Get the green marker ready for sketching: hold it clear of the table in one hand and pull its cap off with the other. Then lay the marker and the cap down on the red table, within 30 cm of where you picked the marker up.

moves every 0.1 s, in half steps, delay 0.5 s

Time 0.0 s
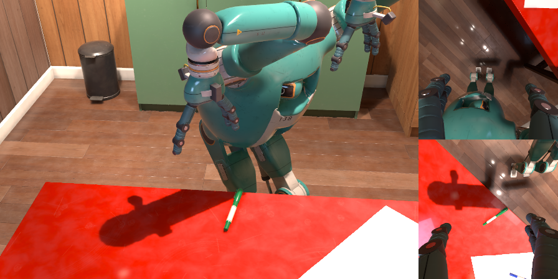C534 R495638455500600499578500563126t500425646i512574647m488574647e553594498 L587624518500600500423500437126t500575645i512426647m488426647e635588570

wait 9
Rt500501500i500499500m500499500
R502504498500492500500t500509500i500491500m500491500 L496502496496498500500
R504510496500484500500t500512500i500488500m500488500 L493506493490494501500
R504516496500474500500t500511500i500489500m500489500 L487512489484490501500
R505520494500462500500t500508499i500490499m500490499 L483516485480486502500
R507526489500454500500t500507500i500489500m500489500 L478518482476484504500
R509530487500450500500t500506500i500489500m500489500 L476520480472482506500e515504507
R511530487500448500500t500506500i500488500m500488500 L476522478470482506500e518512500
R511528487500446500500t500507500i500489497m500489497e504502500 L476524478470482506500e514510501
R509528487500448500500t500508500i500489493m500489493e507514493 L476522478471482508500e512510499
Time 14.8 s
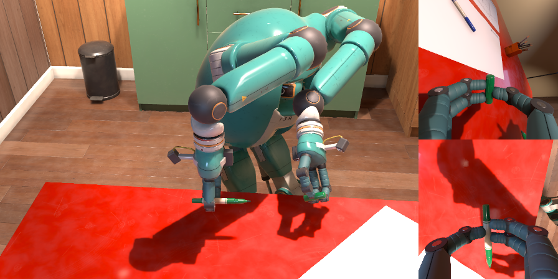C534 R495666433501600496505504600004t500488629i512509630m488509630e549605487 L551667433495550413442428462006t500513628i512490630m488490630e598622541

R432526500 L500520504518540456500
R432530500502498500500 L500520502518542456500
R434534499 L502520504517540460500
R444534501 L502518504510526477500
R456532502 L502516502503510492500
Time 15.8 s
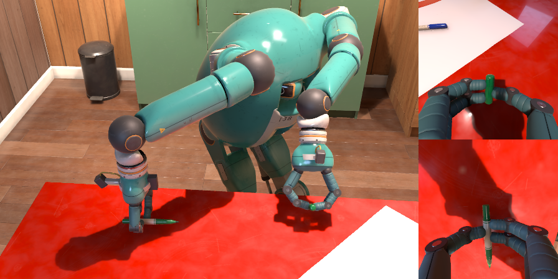C534 R457681432500600500504500600004t500488629i512509630m488509630e520611473 L552678437496578437400499506006t500513628i512490630m488490630e588631540

R500512500 L500510500
R500508500 L500506500
L500502500t500479486m500521485
hold
hold
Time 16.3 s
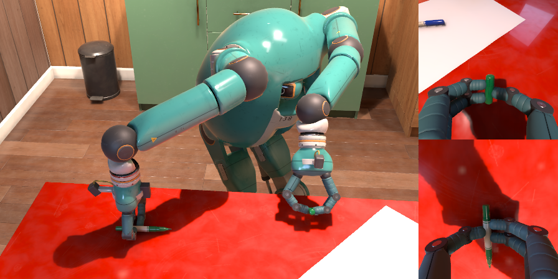C534 R454686432500600500504500600004t500488629i512509630m488509630e516614471 L552681437496578437400500506006t500513628i512490630m488490630e588633540

Rt500511494i500489493m500489493 L500502500t500489494i500511494m500511494
Rt500500501i500499500m500499500 L500504500t500500499i500501500m500500501
Rt500498500i500501500m500501500 Lt500501499i500499500m500499500
Rt500497500i500503500m500503500 Lt500502499i500497500m500497500
R500504500t500497499i500504500m500504500 Lt500502499i500496499m500497499
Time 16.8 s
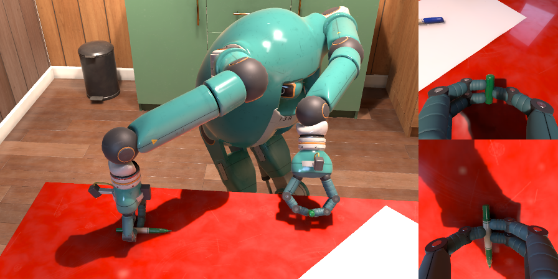C534 R454687432500600499504501600004t500488628i512509630m488509630e516615471 L552682437496578437400500506006t500514628i512490630m488490630e588634540

Rt500493500i500509500m500509500 Lt500507499i500491499m500491499
Rt500492501i500509500m500509500 L500498500t500516502i500483500m500483500
R500498500t500496501i500508501m500508501 L500496500t500512501m500485500
R500490500i500505501m500504501 L500488500
R500478500t500498501i500504501m500503501 L498478500t500504501i500494500m500494500
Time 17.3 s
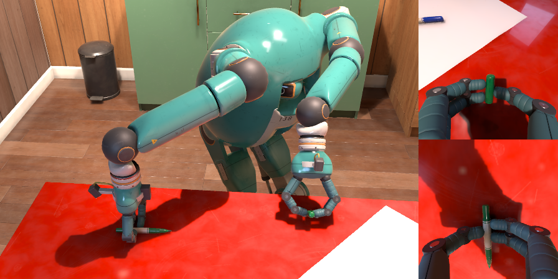C534 R454687432500600499504501600009t500485629i512511630m488511630e516615471 L552683437496578437400500506012t500517629i512488631m488488631e588634540

R502462502t500490500i500510500m500510500 L500462502
R502448504t500489501m500510500 L502450504t500502500
R505438508 L503438508
R507434511502500500500t500496500 L503434512t500500499
R507438511 L505436514
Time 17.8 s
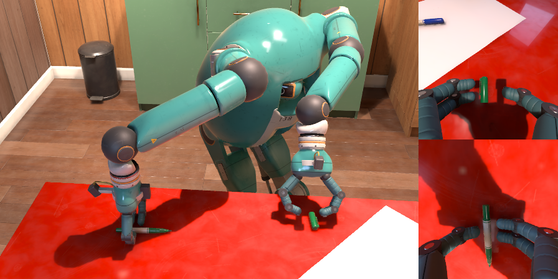C534 R454685432500600500504500600025t500479629i512521630m488521630e516614471 L552681437496578437400500506042t500530629i512472631m488472630e588633540

R505446510i500501500 L503448512
R502462506 L503464508
R502478504 L500476504
R502490502 L500488500
hold
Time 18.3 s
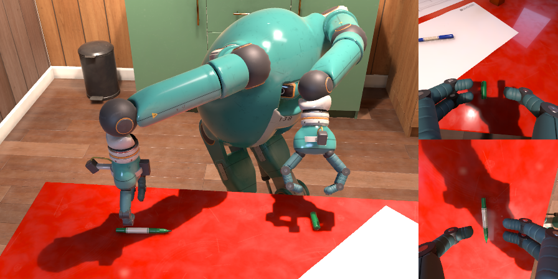C534 R455670434500600500504500600045t500468630i512530630m488530631e517608474 L552665439496578437400500506046t500532629i512469631m488469631e589625541

hold
hold
hold
hold
hold
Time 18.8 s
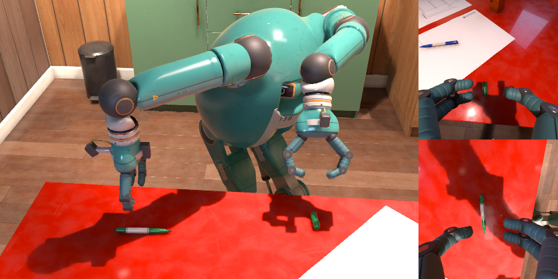C534 R456662436500600500504500600046t500468630i512531630m488531631e518604476 L553658440496578437400500506046t500532629i512469631m488469631e590620543

hold
hold
hold
hold
hold
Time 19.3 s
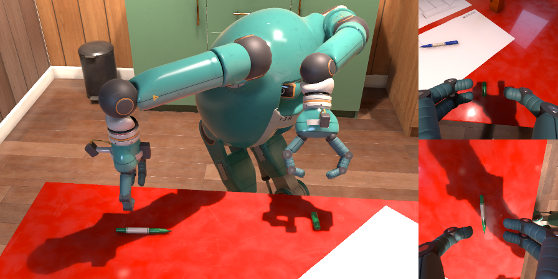C534 R456662436500600500504500600046t500468630i512531630m488531631e518604476 L553658440496578437400500506046t500532629i512469631m488469631e590620543

hold
hold
hold
hold
hold
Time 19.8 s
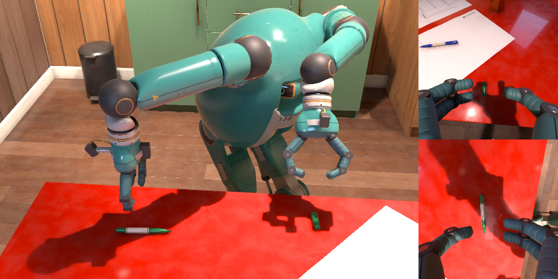C534 R456662436500600500504500600046t500468630i512531630m488531631e518604476 L553658440496578437400500506046t500532629i512469631m488469631e590620543

done
